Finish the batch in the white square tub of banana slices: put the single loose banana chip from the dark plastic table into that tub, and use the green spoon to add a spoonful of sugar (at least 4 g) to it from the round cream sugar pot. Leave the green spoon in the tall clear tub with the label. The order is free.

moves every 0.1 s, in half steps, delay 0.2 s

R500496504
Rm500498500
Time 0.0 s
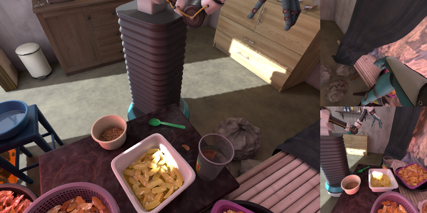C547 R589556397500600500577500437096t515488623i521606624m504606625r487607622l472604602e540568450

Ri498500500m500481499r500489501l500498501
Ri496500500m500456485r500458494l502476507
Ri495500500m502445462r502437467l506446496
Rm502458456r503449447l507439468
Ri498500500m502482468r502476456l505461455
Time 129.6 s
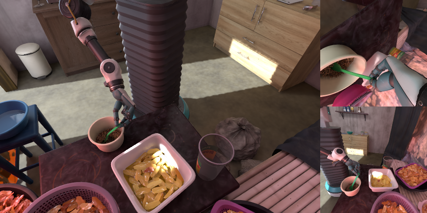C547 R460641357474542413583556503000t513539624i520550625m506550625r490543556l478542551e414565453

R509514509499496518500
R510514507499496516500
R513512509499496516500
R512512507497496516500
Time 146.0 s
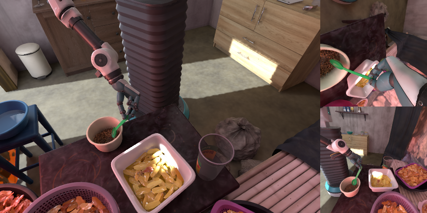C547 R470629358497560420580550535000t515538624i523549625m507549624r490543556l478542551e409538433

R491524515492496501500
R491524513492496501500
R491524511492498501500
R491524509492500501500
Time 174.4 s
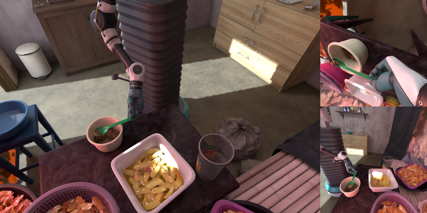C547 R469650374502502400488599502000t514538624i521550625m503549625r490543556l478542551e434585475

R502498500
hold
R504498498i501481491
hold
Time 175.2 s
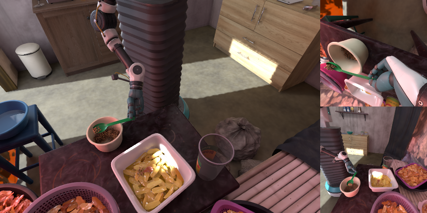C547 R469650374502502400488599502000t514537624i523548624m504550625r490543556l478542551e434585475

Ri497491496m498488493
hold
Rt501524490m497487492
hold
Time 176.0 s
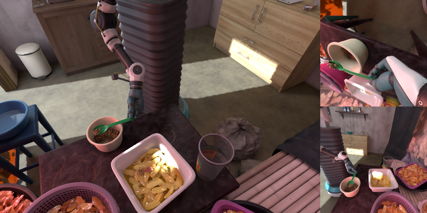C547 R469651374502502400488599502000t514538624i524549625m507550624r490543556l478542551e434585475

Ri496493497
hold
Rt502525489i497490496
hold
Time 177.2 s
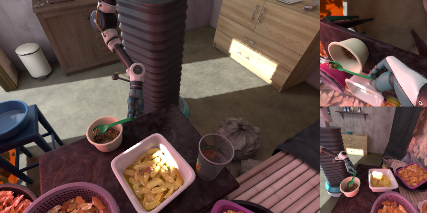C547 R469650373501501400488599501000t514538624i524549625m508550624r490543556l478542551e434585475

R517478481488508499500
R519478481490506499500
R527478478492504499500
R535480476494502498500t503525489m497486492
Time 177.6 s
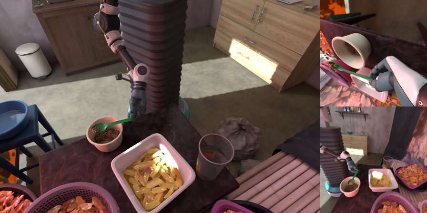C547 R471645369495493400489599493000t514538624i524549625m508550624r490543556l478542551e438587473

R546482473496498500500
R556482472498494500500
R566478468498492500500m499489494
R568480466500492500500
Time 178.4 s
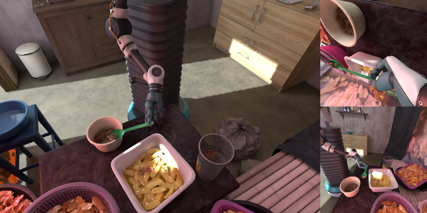C547 R492638357501488401491599488000t515538624i524549625m508549625r490543556l478542551e453590465

R568492460502486500500t503525489m499490494
R566494460502486498500
R560494460503490492500
R552494461505494484500m497487492
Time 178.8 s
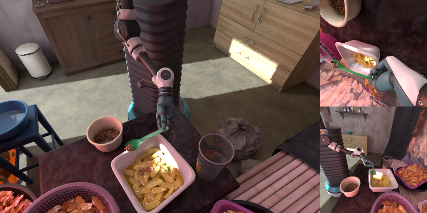C547 R506637349509489401492599488000t515538624i524549625m507549624r490543556l478542551e464591459

R538492466506498476500
R528490468508502469500
R518490475510504465500m499489494
R513488479510506465500
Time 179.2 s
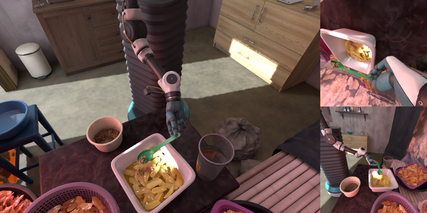C547 R516636341511491401505599491000t515538624i524549625m506549624r490543556l478542551e472588452

R507488482510508465500
R505486480510508465500
R501486482508510465500
R499484482508510467500
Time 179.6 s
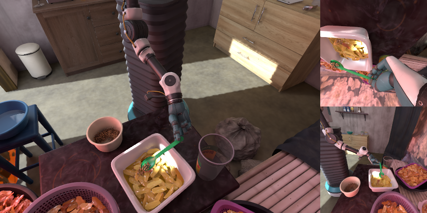C547 R518635336504496400529596497000t515538624i524549625m506549625r490543556l478542551e474587448

R495482484508512467500
R493478482508512467500
R491476485508514467500
R489476485508514467500
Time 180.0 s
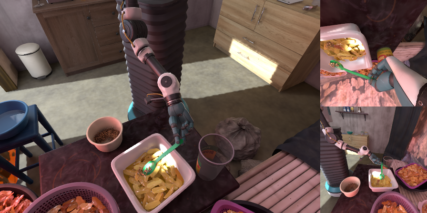C547 R517633332496501400550586499000t515538624i524549625m506549625r490543556l478542551e473586445

R489476485510514467500i496489495m499489494
R487476483508514467500
R485476483508514469500
R483476483510514469500i497487493m498488493
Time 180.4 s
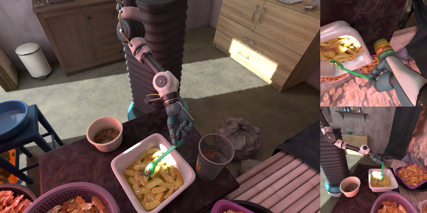C547 R514629328488509401569573499000t515538624i523550625m507549625r490543556l478542551e470584443

R479476483510514469500
R477476483510514467500i499485492m498489493
R473478484510514469500i501481491m500493496
R475476484510514467500
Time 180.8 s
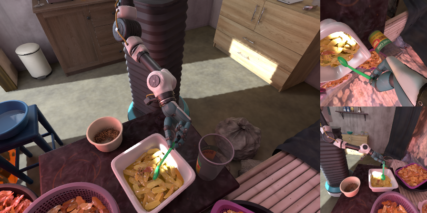C547 R510625324481519404583556495000t514538624i517551625m505548624r490543556l478542551e467583440

R475476484510514469500t502525489i499484492m499490494
R475478484510512471500i498488494m500490494
R479480487509510477500i498490495m501491495
R485486491507508482500m502492496
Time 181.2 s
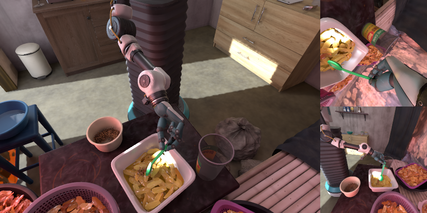C547 R505622321478531408592537490000t515537624i524548624m503549625r490543556l478542551e462580437

R494490496t501524489i498486493m498489493
R498494500i497490495m499489493
Ri496493497m498487492
Rt500525489i496496499m496485491
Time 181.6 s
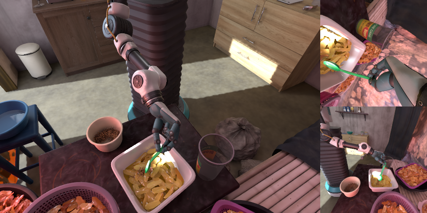C547 R502620319477537410595527487000t516538624i526548624m508550625r490543556l478542551e458578435

Ri496493497
Ri496489495m498488493
R500496504
R498496504i497487495
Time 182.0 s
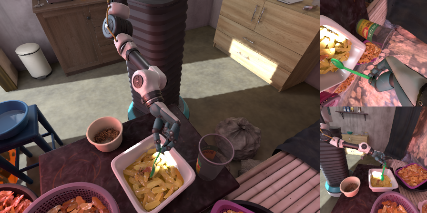C547 R502620319477537410595528487000t516538624i524551625m506549625r490543556l478542551e458578435

R498496504
hold
Ri496491496m497488493
hold
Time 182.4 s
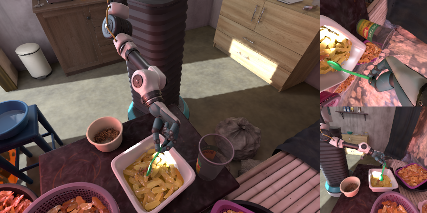C547 R502620319477537410595528487000t516538624i525549625m507549625r490543556l478542551e458578435

hold
Ri496491495m496487491
hold
hold
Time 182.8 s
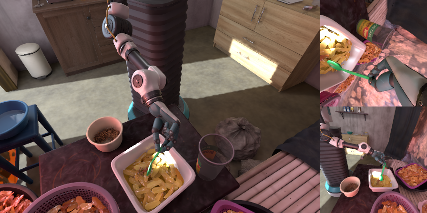C547 R502620319477537410595528487000t516538624i524549625m508549625r490543556l478542551e458578435

Ri497488494m497488493
hold
R500496504
hold
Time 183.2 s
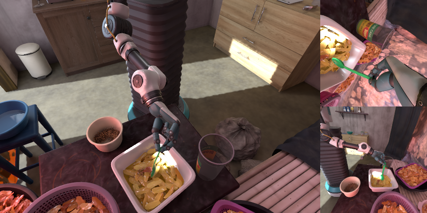C547 R502620319477537410595528487000t516538624i523550625m507549624r490543556l478542551e458578435

hold
hold
hold
hold
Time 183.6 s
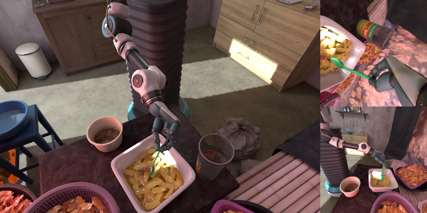C547 R502620319477537410595528487000t516538624i523550625m507549624r490543556l478542551e458578435

hold
hold
hold
hold
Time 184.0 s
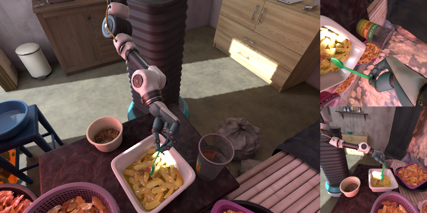C547 R502620319477537410595528487000t516538624i523550625m507549624r490543556l478542551e458578435

hold
hold
hold
hold
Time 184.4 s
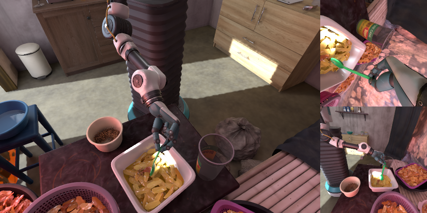C547 R502620319477537410595528487000t516538624i523550625m507549624r490543556l478542551e458578435

hold
hold
hold
hold
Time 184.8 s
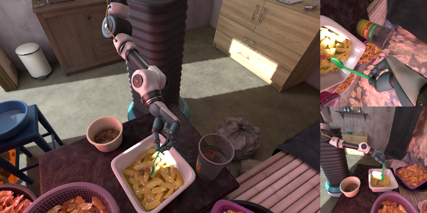C547 R502620319477537410595528487000t516538624i523550625m507549624r490543556l478542551e458578435

hold
hold
Ri497489495
hold
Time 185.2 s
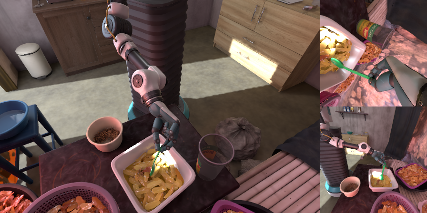C547 R502620319477537410595528487000t516538624i523550625m507549624r490543556l478542551e458578435

hold
hold
hold
hold
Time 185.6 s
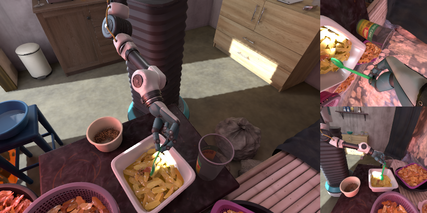C547 R502620319477537410595528487000t516538624i524550625m507549624r490543556l478542551e458578435

hold
hold
hold
hold
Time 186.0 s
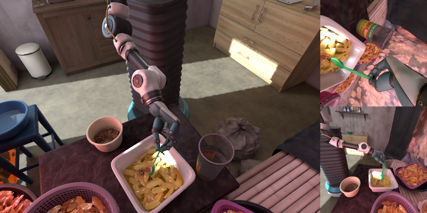C547 R502620319477537410595528487000t516538624i524550625m507549624r490543556l478542551e458578435

hold
hold
hold
hold
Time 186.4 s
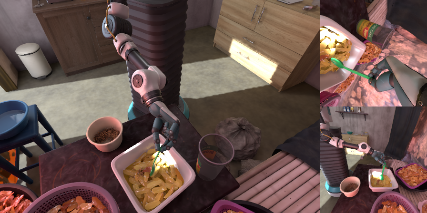C547 R502620319477537410595528487000t516538624i524550625m507549624r490543556l478542551e458578435

hold
hold
R502492502
R506478500502502498500
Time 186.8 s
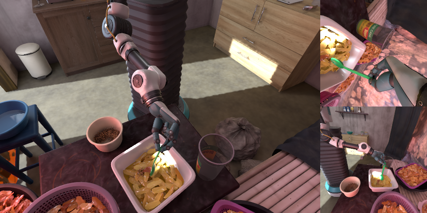C547 R502620319477537410595528487000t516538624i524550625m507549624r490543556l478542551e458578435

R512456497504502498500
R520426493506502496500
R529404488510502495500
R541394489511500491500
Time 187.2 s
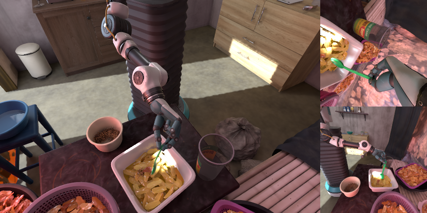C547 R504615318477539411595527487000t516538624i524550625m507549624r490543556l478542551e457578434

R556394494511498489500
R570404502511496485500t499524489
R583414507513492483500
R595434512515490479500
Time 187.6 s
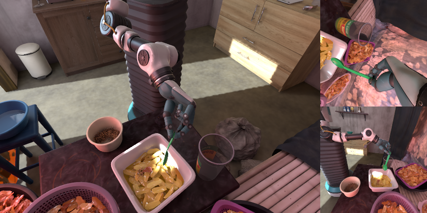C547 R513595316480547414597522489000t516538624i524550625m507549624r490543556l478542551e459573428

R603450515515488479500
R603474517517486479500
R597492518515486481500
R577502515513488483500
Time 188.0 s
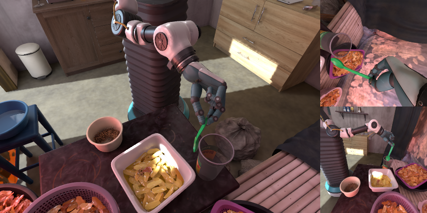C547 R533584318493557418600509497000t516538624i524550625m507549624r490543556l478542551e471570423

R553502513509492489500
R524498506
R508496505
hold
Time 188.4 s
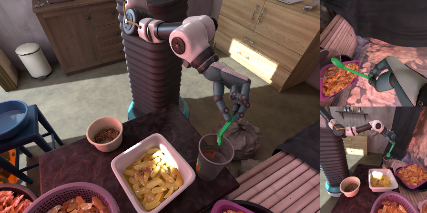C547 R547585321504564423600499505000t516538624i524550625m507549624r490543556l478542551e482568422

hold
hold
hold
hold
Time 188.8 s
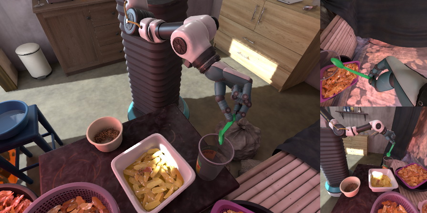C547 R548585321505564423600499505000t516538624i524550625m507549624r490543556l478542551e483567422

hold
hold
hold
hold
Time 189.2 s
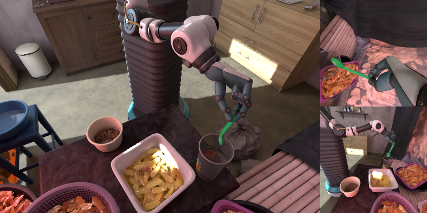C547 R548585321505564423600499505000t516538624i524550625m507549624r490543556l478542551e483567422

hold
hold
hold
hold
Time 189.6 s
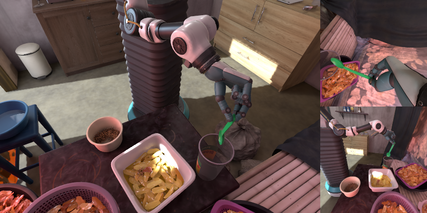C547 R548585321505564423600499505000t516538624i524550625m507549624r490543556l478542551e483567422

hold
hold
hold
hold
